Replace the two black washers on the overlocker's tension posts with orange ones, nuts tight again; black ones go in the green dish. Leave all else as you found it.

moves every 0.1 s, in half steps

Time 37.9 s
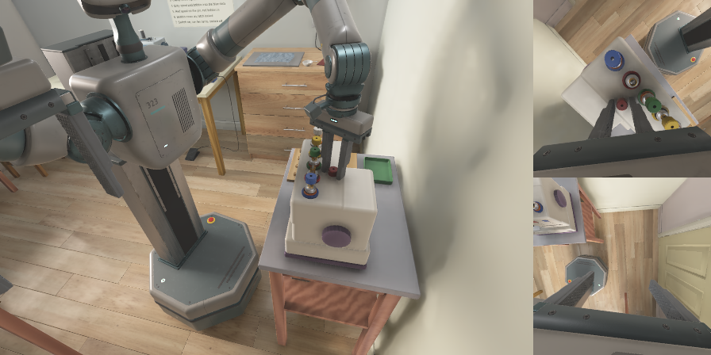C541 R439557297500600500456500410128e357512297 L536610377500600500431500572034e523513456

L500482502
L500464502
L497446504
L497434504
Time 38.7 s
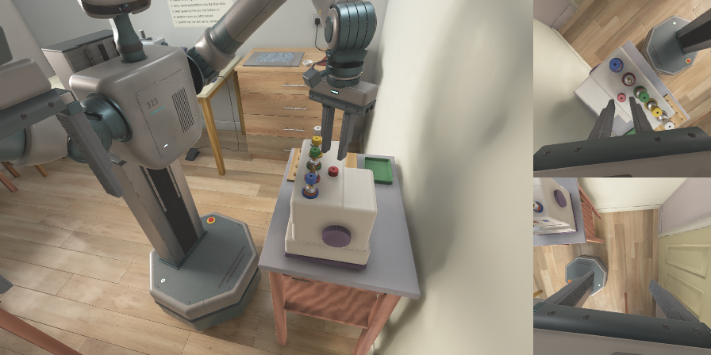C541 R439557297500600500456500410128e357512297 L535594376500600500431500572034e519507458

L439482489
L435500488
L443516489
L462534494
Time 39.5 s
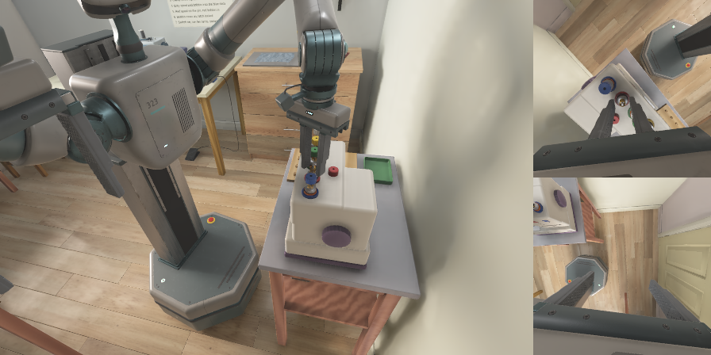C541 R439557297500600500456500410128e357512297 L523604373500600500431500572034e517506453

L497528504
L498516502
hold
hold
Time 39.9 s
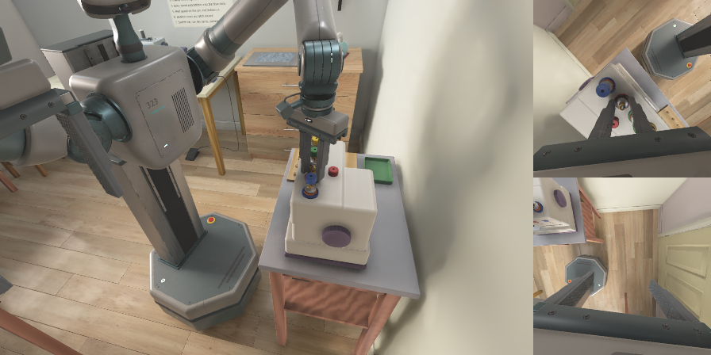C541 R439557297500600500456500410128e357512297 L523607373500600500431500572034e517508452

L499498504500500500487
hold
hold
hold
L500498502
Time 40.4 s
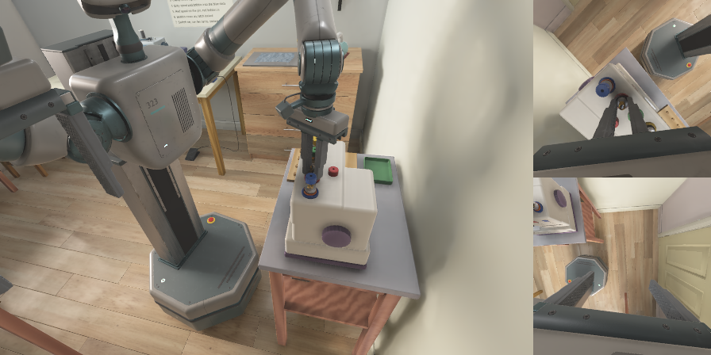C541 R439557297500600500456500410128e357512297 L523607373500600500431500572024e518508452

hold
hold
L498498502500500500496
hold
hold
L499498504
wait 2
L499494504
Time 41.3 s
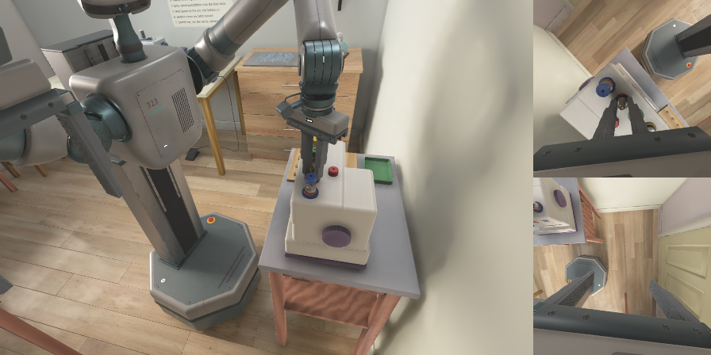C541 R439557297500600500456500410128e357512297 L523607373500600500431500572024e517508452

L500484502
L500470502
L498458502
L497448504
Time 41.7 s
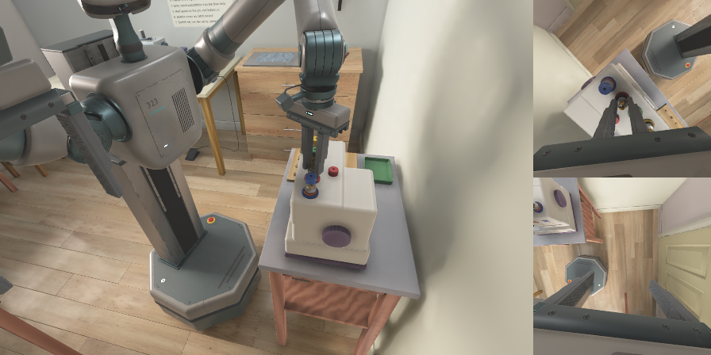C541 R439557297500600500456500410128e357512297 L523602373499600500431500572024e517507453

L499444504
L507448497
L516456488
L530470474
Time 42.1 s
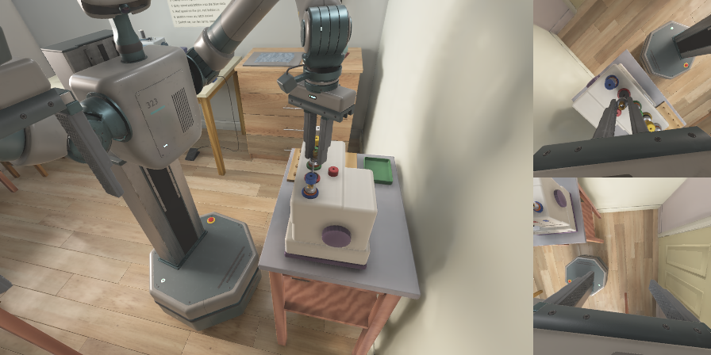C541 R439557297500600500456500410128e357512297 L525594372499600500431499572024e515504454

L544484464
L548500461
L544516466
L528534478498500498500
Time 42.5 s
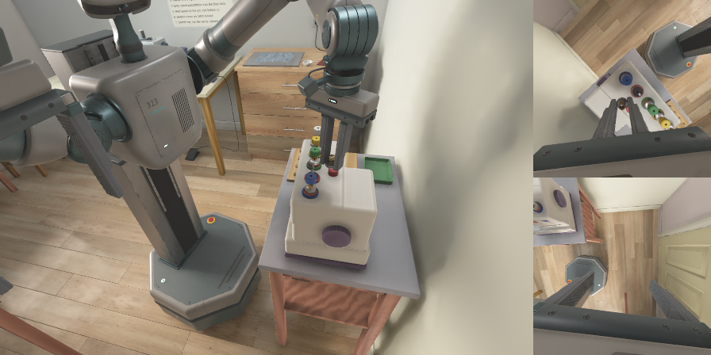C541 R439558296500600500456500410128e357512297 L532595365499600501431499572024e516509448

L513552492
L504560501
L499560504
L500550502
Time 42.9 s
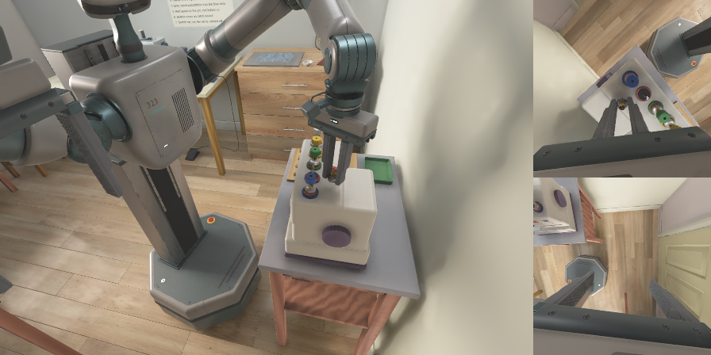C541 R439557297500600500456500410128e357512297 L534605364500600500431500572024e519514446

L500538502
L498524502
L497516504
L497508504
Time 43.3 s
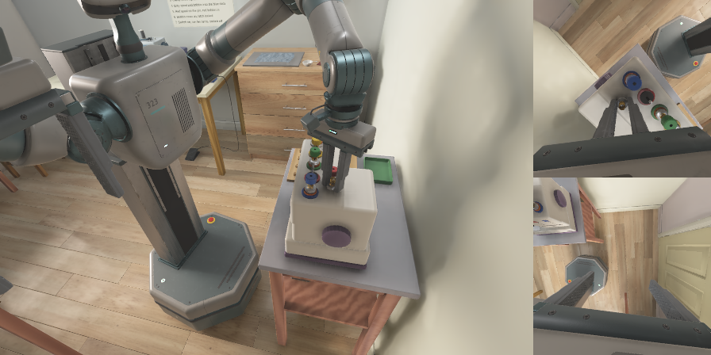C541 R439557297500600500456500410128e357512297 L534610364500600500431500572024e520516445

hold
L500500502
hold
hold
L499498504500500500514
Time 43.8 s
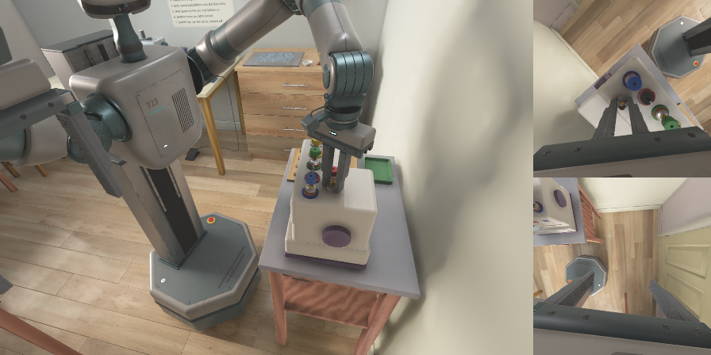C541 R439557297500600500456500410128e357512297 L534610364500600500431500572024e520516445

hold
hold
hold
L498498502
L498492502
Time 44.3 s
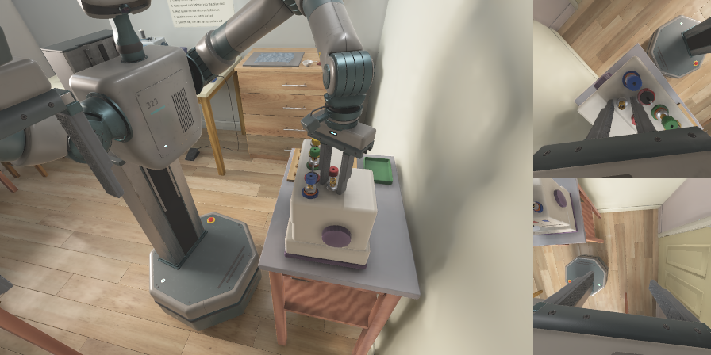C541 R439557297500600500456500410128e357512297 L534610364500600500431500572038e520517445

L498482502
L500464502
L499448504
L497438504
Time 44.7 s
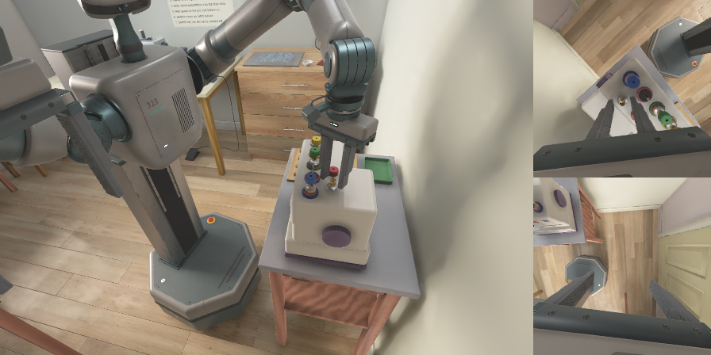C541 R439557297500600500456500410128e357512297 L534604364500600500431500572038e519515445

L497432504
L493438509e481474505
L483450518
L467466529
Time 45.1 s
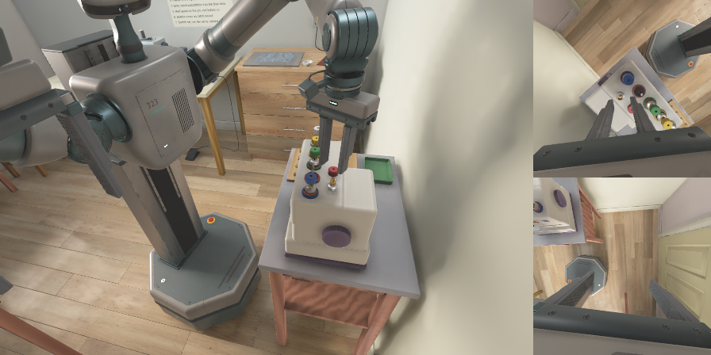C541 R439557297500600500456500410128e357512297 L532595365500600500431500572038e516509447

L453482541
L451498545
L455516542
L469536528
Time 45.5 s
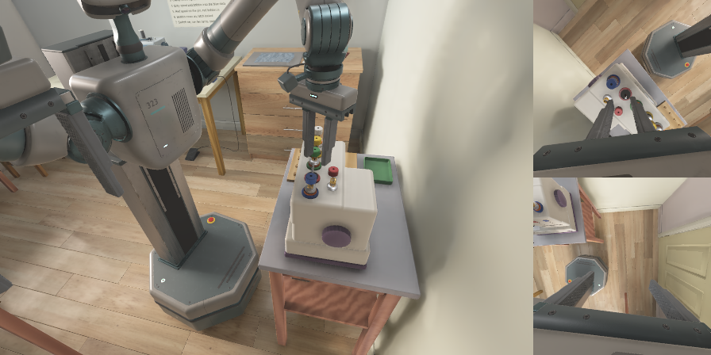C541 R439557297500600500456500410128e357512297 L524595372500600500431500572038e514504454

L485556516
L495564507
L497562504
L498546502
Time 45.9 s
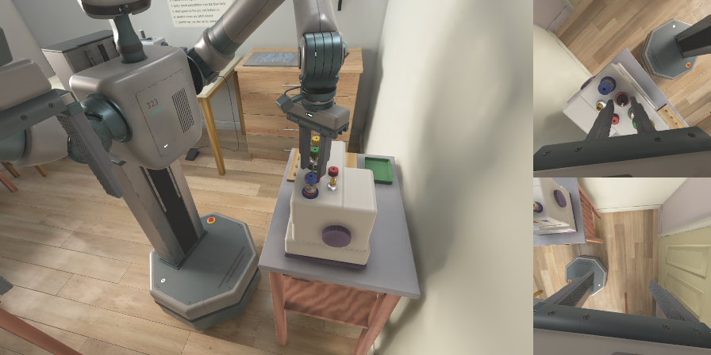C541 R439558296500600500456500410128e357512297 L523605373500600500431500572038e516507453

L498532502
L497518504
L499508504
hold
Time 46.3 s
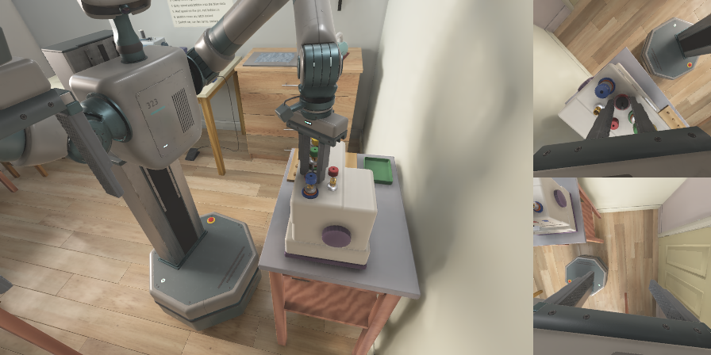C541 R439557297500600500456500410128e357512297 L523609373500600500431500572038e517508452

L500498502500500500485
hold
hold
L499498504
L499498504498500500495
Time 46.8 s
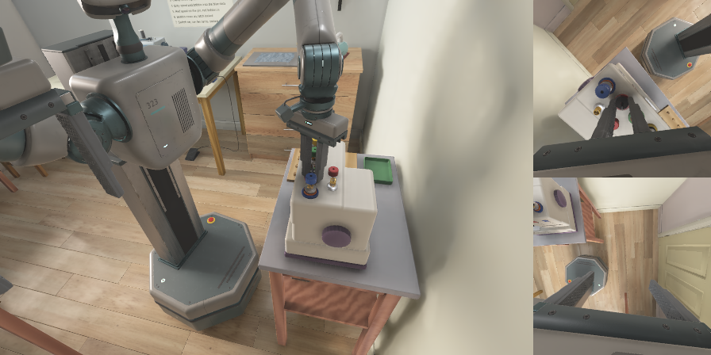C541 R439557297500600500456500410128e357512297 L523609373500600500431500573028e517508452

hold
hold
L500496502
L500488502
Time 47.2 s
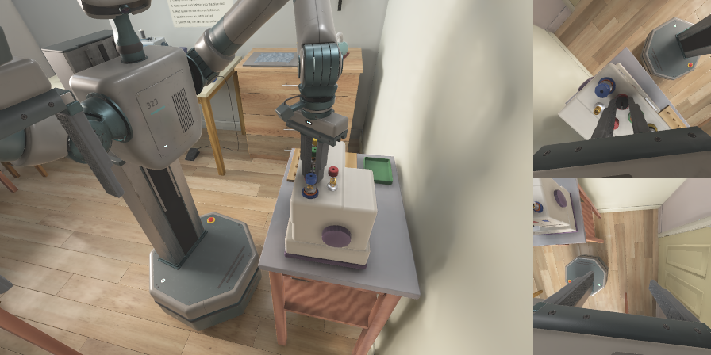C541 R439557297500600500456500410128e357512297 L523609373500600499431500572028e518508452

L500478502
L497462504
L497450504
L497440504
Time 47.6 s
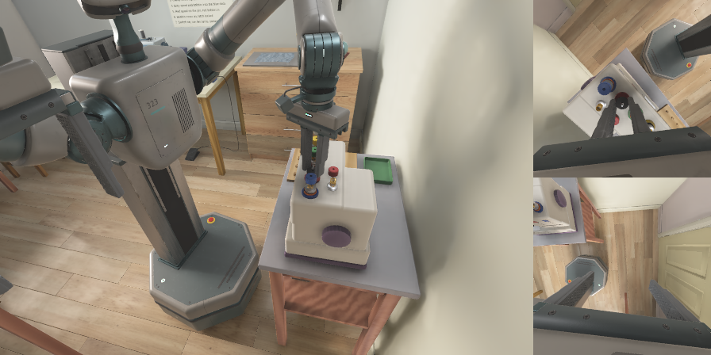C541 R439557297500600500456500410128e357512297 L523603373500600499431500572028e516506454

L501438506
L515434519500498500500
L533436537500496498500
L557450563500494498500
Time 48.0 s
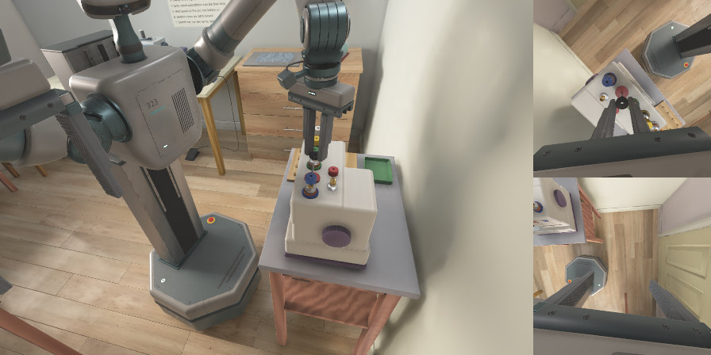C541 R439558296500600500456500410128e357512297 L525592375500600499430501572028e515503458

L574472582501492496500
L587490594499490496500
L590496599499490496500
L590496599499490496500e537522589
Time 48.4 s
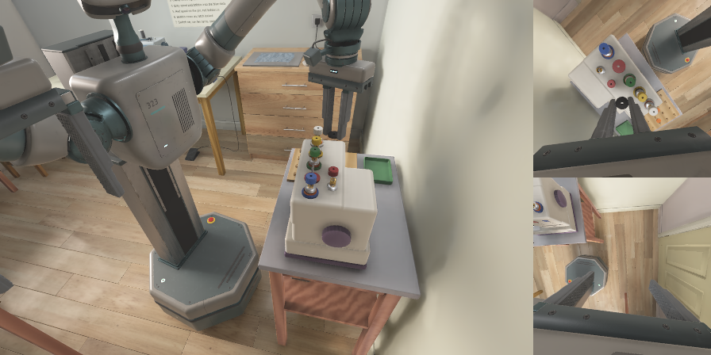C541 R439557297500600500456500410128e357512297 L539589390502600499427503568028e519502473

L588498599499490494500e535528586
L588504597499490494500e540542585
L588514599499490494500e540550583
L586526596499490496500
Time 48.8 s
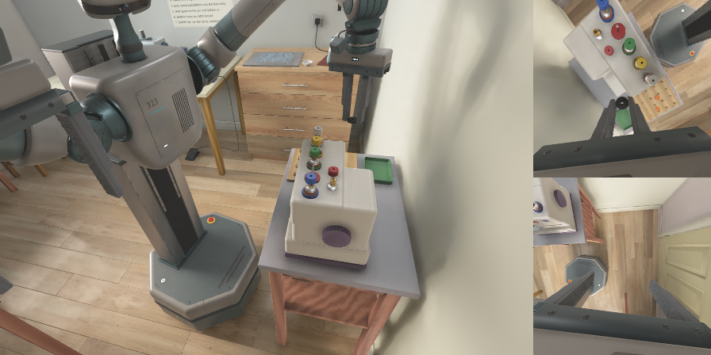C541 R439557297500600500456500410128e357512297 L555590407505600498423506563028e525508489

L585538594499490496500e535556574
L581552589499490496500e536564568
L576566585499490494500e531564561
L569578577499490494500e532572557
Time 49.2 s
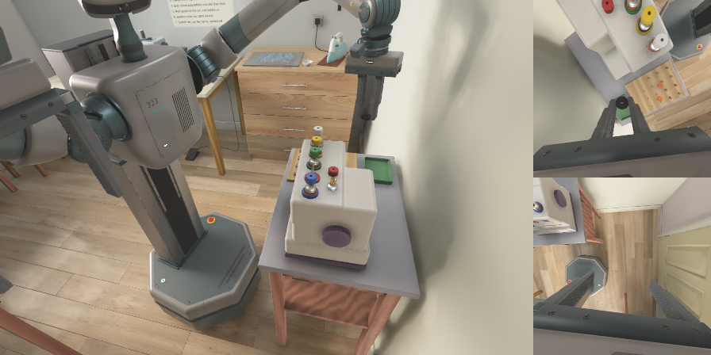C541 R439557297500600500456500410128e357512297 L570598423508600497419508559028e531519502

L564588571499490494500e530578553
L557596563499490496500
L554602559497490495500
L550606556497490495500e523576534
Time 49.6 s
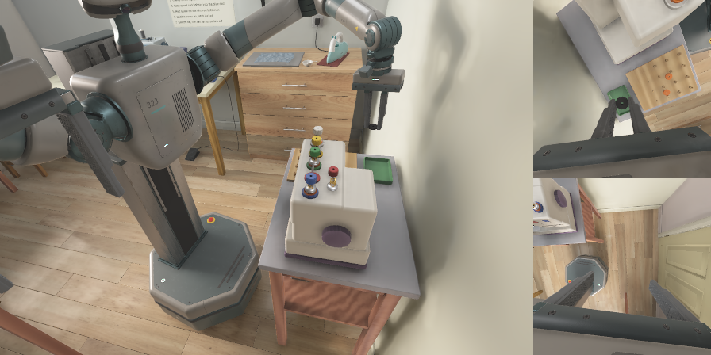C541 R439557297500600500456500410128e357512297 L581615434510599497416510553028e536531511

L550608556497490493500e520582540
L548608556497490493500e519580531
L548608554497490493500
L548608554497490495500
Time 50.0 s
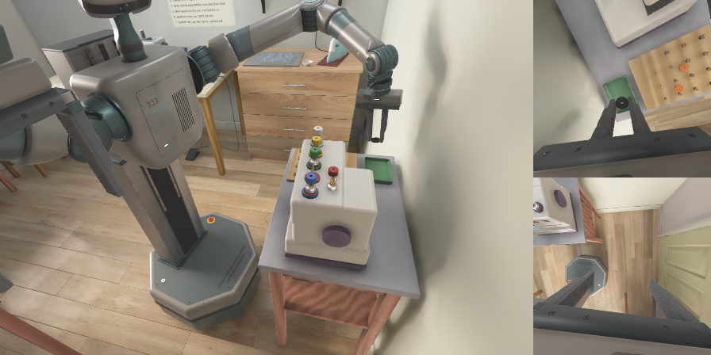C541 R439557297500600500456500410128e357512297 L590634443513599496413514548028e539545517

L546608554499490496500
L541610547499492496500e512580512
L534610540497492493500e511578510
L522598528497494495500e510570503
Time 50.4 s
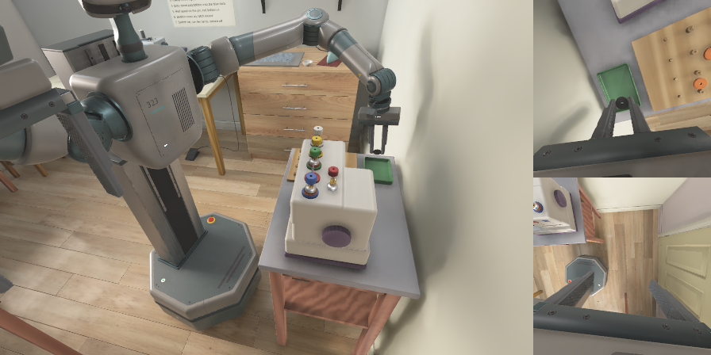C541 R439557297500600500456500410128e357512297 L597654452516599496411516543028e541558520

L512578514
L503546507500498498500
L500520502500498498500
hold
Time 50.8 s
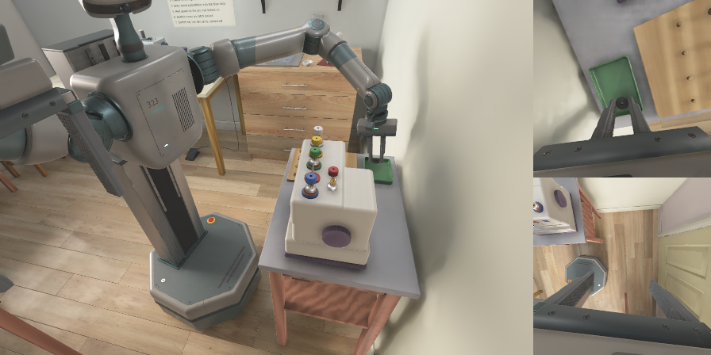C541 R439557297500600500456500410128e357512297 L599665454517598495411518541028e541564520

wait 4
L498498500
hold
hold
L498498500
hold
hold
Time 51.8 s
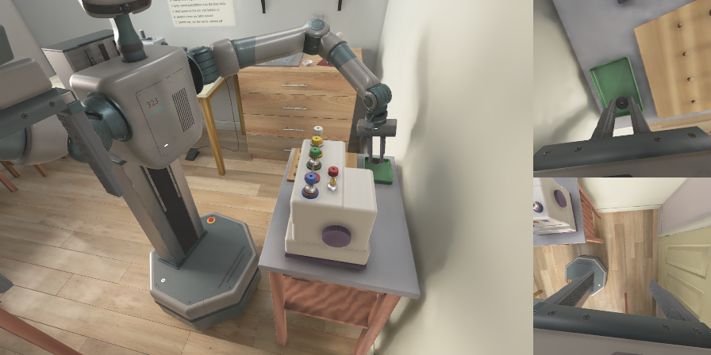C541 R439557297500600500456500410128e357512297 L599665453517598495411518541028e541564520

L498500502
L498504502
L498510502
L498512502
L498512500
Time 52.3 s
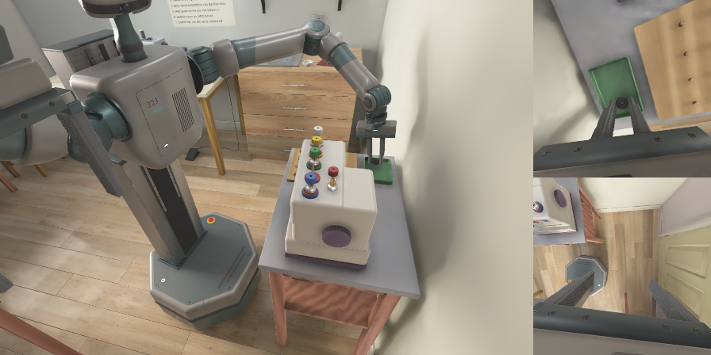C541 R439557297500600500456500410128e357512297 L599666453517598495411518541028e542565520

L498512500
L500510502
L500510502
L500510502
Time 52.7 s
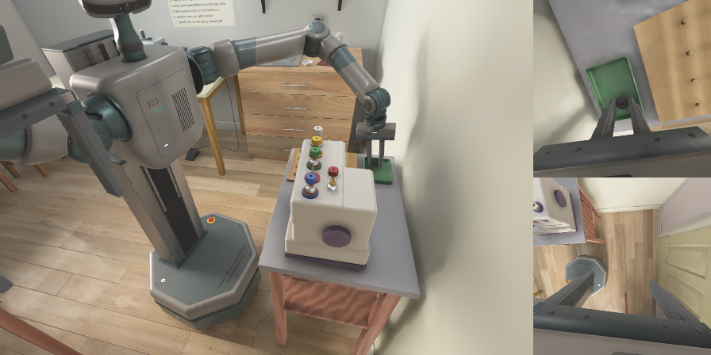C541 R439557297500600500456500410128e357512297 L599668453517598495411518541028e542566519

L498512500
L498512500
L498512502
L500512502
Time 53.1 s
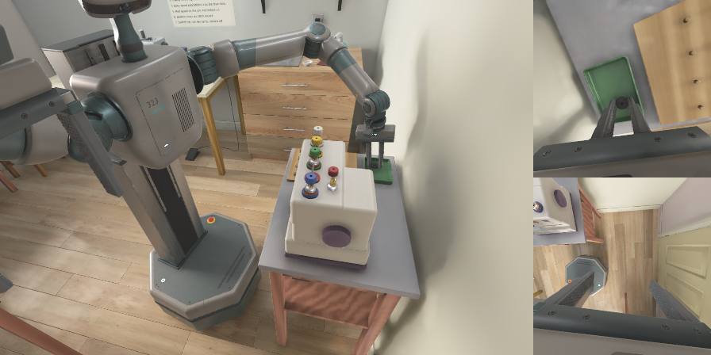C541 R439557297500600500456500410128e357512297 L599670453517598495411518541028e542567519

L498498502
hold
hold
L500498502
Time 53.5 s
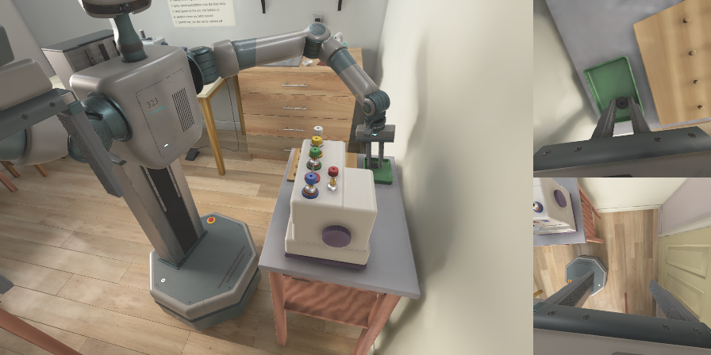C541 R439557297500600500456500410128e357512297 L599670453517598495411518541028e542567519

hold
hold
L500498502500500500510
L500498502500500500507
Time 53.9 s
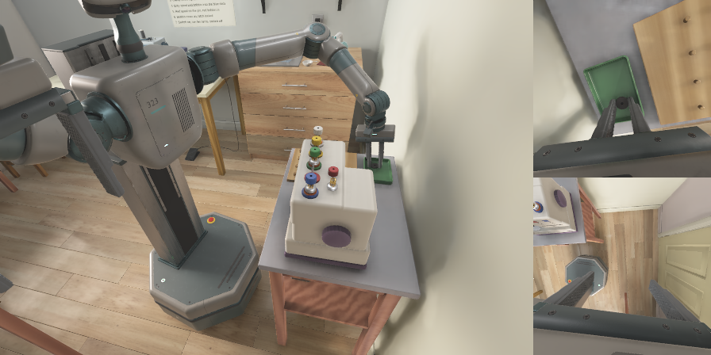C541 R439557297500600500456500410128e357512297 L599670453517598495411518541033e542567519

hold
hold
L498496502
L498488502
L498474500
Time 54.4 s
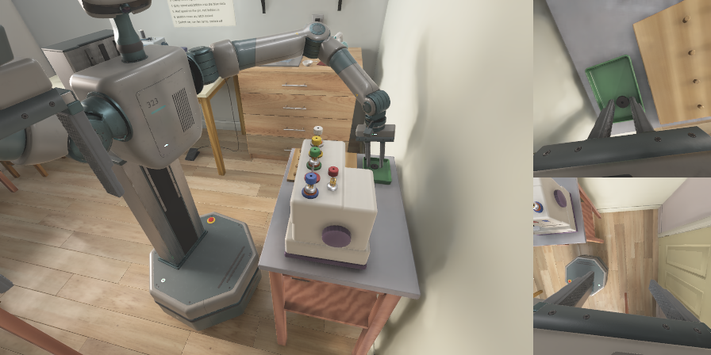C541 R439557297500600500456500410128e357512297 L599670453517598495410518541035e542567519

L498460500
L490448500500502500503
L475438502502504502500
L451442505501506504500
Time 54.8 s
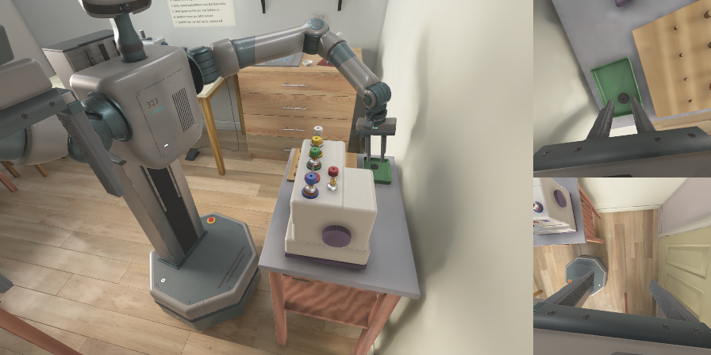C541 R439557297500600500456500410128e357512297 L597662453517598495411517542038e541563521

L418460508503510507500
L394482508505512509500e485478534
L381494508505514509500e485482532
L379498510504516511500e485484530
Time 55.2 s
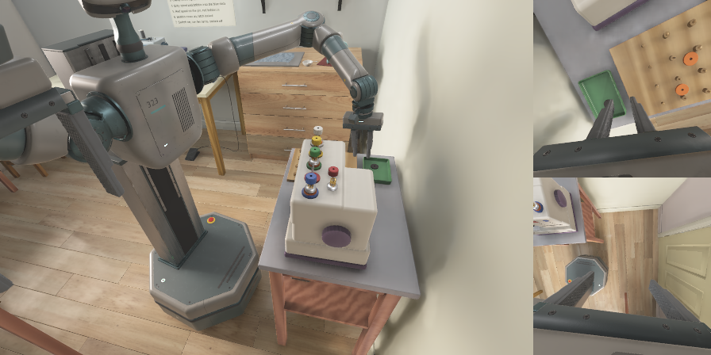C541 R439557297500600500456500410128e357512297 L581657454513599497413513548038e538558528

L377500511504516511500
L377498509504516511500
L377500509504514511500
L377500509504514511500
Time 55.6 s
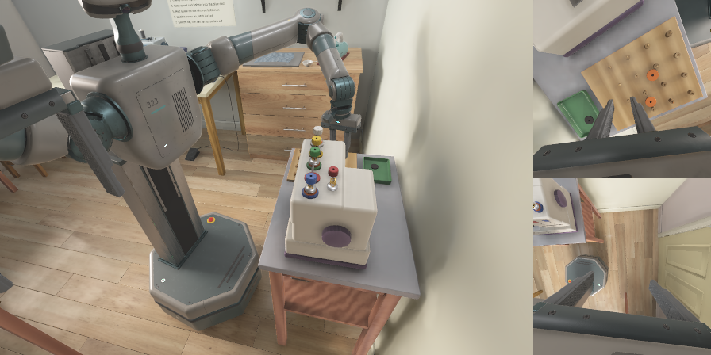C541 R439557297500600500456500410128e357512297 L560657456507600498418507556038e535557533

L377504507502516510500e493518519
L394512508502514510500e496526516
L422528506503512509500
L453532505503508509500
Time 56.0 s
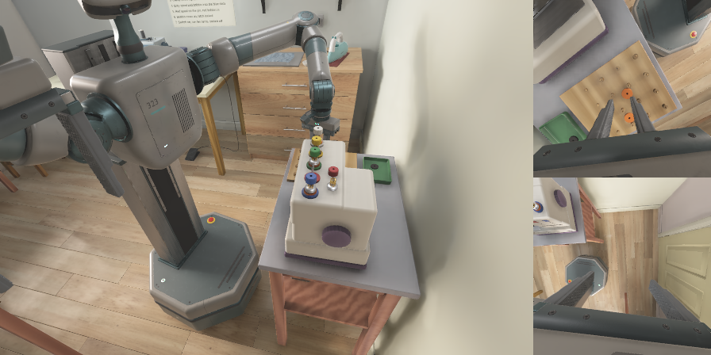C541 R439557297500600500456500410128e357512297 L542659457502600500423502563038e534561536

L477524503
hold
hold
L498498502
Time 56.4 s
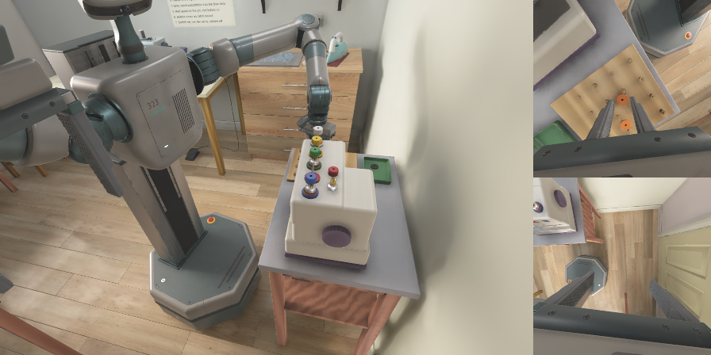C541 R439557297500600500456500410128e357512297 L539662457500600500424500565038e535562535

hold
L498506502
L500524502
L500534502
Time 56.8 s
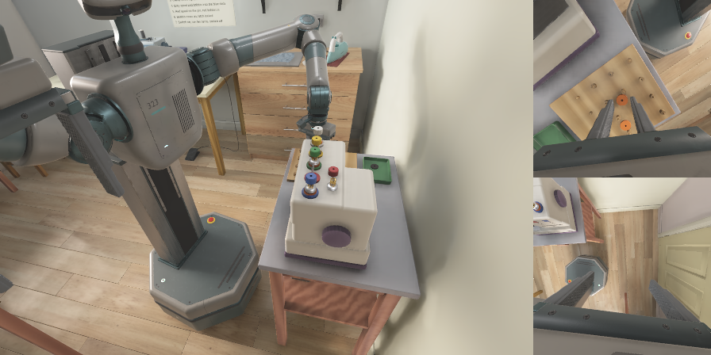C541 R439557297500600500456500410128e357512297 L539664457500600500424499565038e535563535

L500534502
L498524500
hold
hold
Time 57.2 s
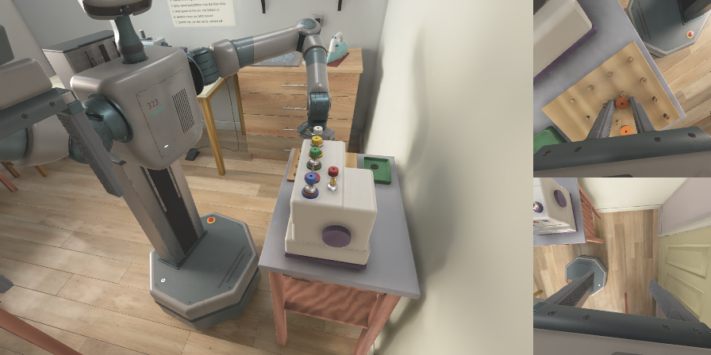C541 R439557297500600500456500410128e357512297 L539669457499600500424499565038e536566534

hold
L500498502498500498485
hold
hold
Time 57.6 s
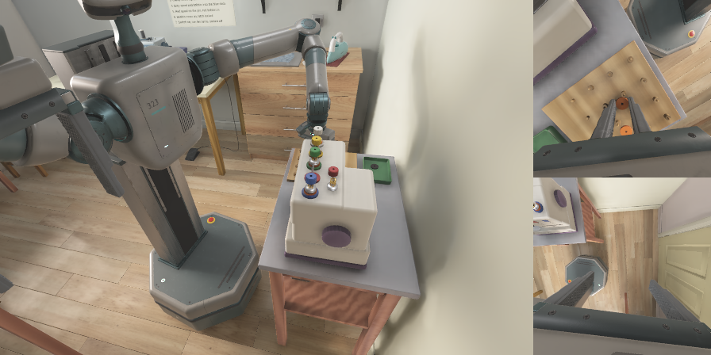C541 R439557297500600500456500410128e357512297 L539669457500600500424500565029e536566535

L498498502500500500500
hold
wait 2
L500494500
L500490500
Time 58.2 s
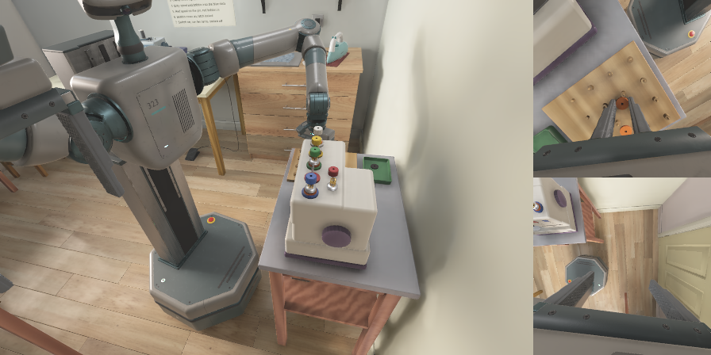C541 R439557297500600500456500410128e357512297 L539668457500600500424500565029e536566535

L500482500
L498472502
L498446500e495470503
L497418493500502500500e493454503
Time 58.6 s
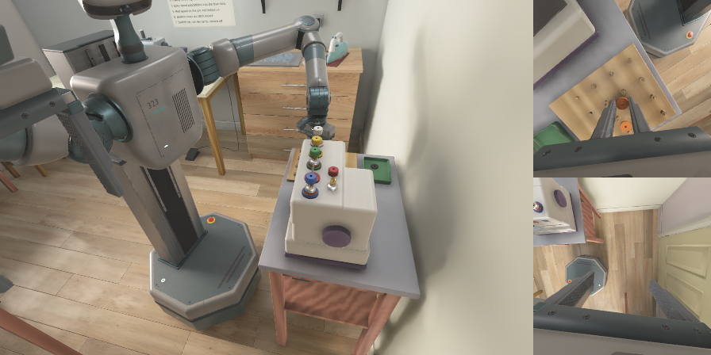C541 R439557297500600500456500410128e357512297 L539662457500600500424500565029e535564536

L496394483
L492382474
L491374466502504500500
L490374462e500434472
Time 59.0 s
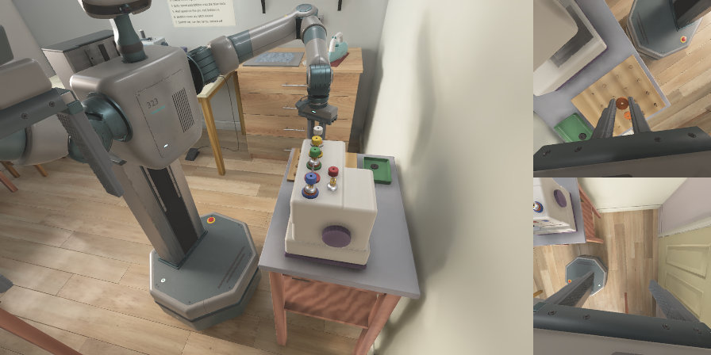C541 R439557297500600500456500410128e357512297 L538641452501600500425500566029e534554535

L490374458500504502500e499430467
L490374458
L491374456500504502500
L489376456
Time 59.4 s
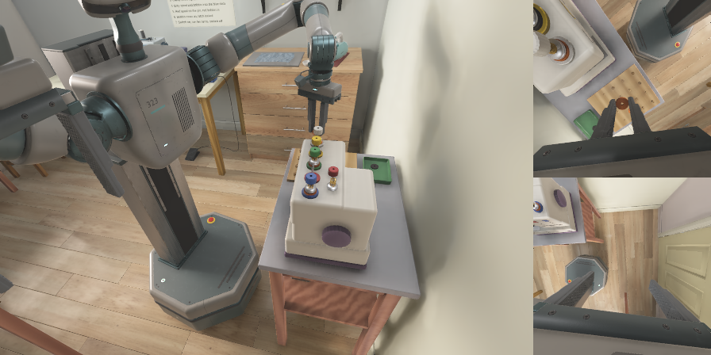C541 R439557297500600500456500410128e357512297 L537620444500600500426500568029e533542530

L489378452
L488380448500502500500e492430446
L484388435500504500500
L482396422
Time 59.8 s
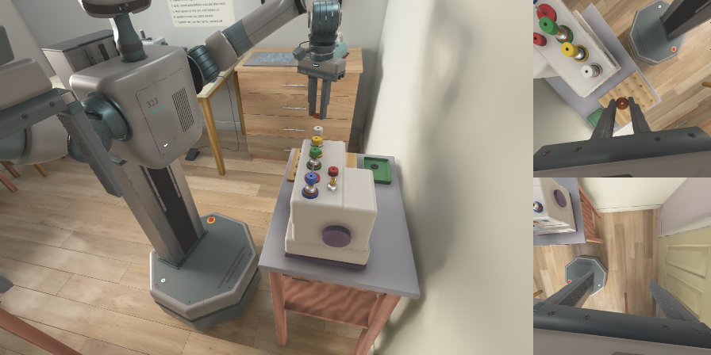C541 R439557297500600500456500410128e357512297 L534599434500600500427500569029e532530521

L480412408
L479428398500502500500
L477446387500504500500
L474462381
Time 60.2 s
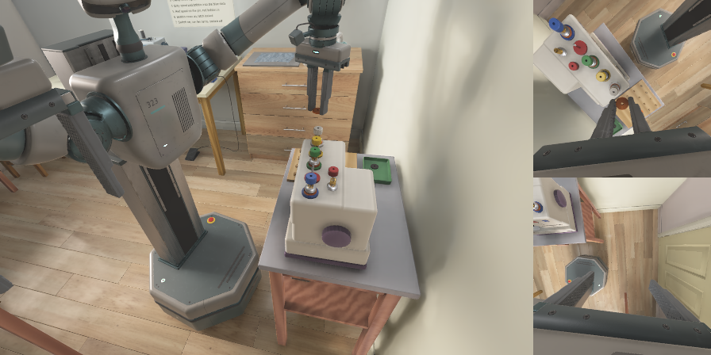C541 R439557297500600500456500410128e357512297 L531587415499600501429499570029e532521503

L472478376498504500500
L473490374e491482375
L473498374
L475502375498502498500
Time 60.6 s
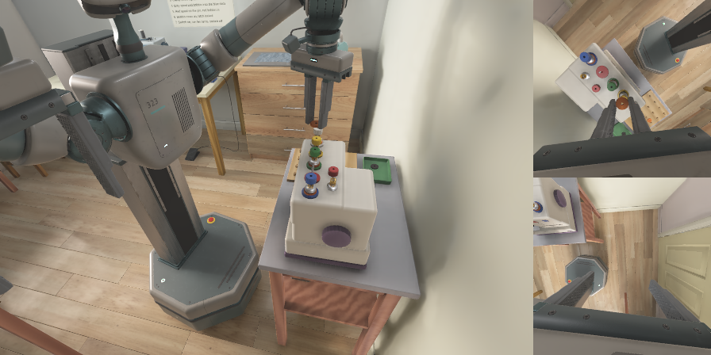C541 R439557297500600500456500410128e357512297 L526585393499600501430499571029e531517480

L474512377498504498500
L475524385
L482546416
L491562454498502500500
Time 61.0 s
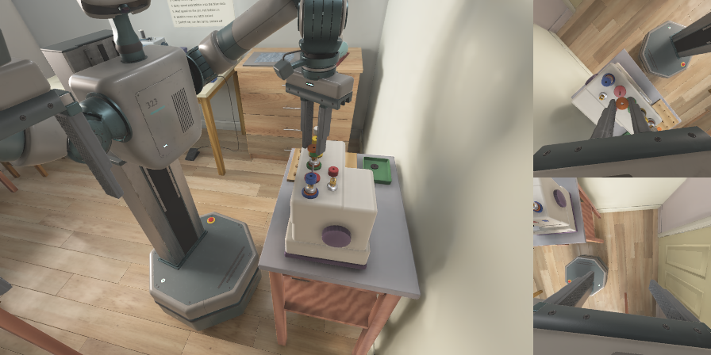C541 R439558296500600500456500410128e357512297 L523591374500600501431499572029e528519460

L496560485
L498544500
L498522502
hold
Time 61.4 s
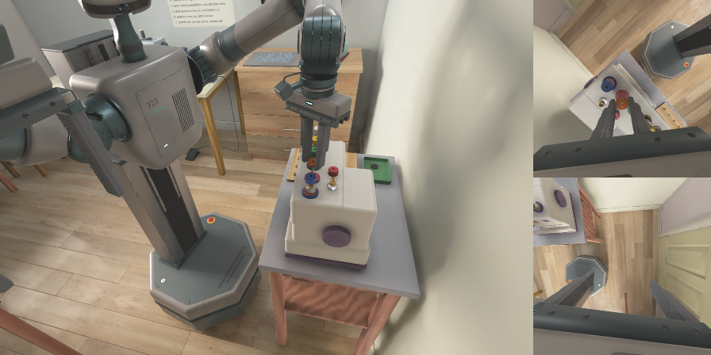C541 R439557297500600500456500410128e357512297 L523598373500600500431500573029e530523457

L498502502
hold
hold
hold
